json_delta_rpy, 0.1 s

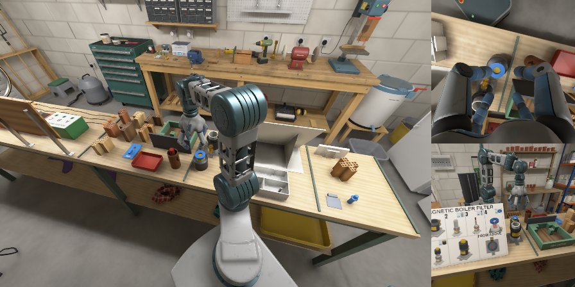R 512 -106 181, 1 0 -100, 99 15 1, 66, tips 0 -43 157, 43 0 158, 0 43 158, -42 0 157. Base. Camera 6 117 713, 59 -40 -71, -56 -83 0

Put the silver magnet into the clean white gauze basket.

{"arm": {"position": {"x": 10.9, "y": 18.3, "z": 0.0}, "rotation": {"roll": -0.2, "pitch": 0.3, "yaw": 2.4}}}
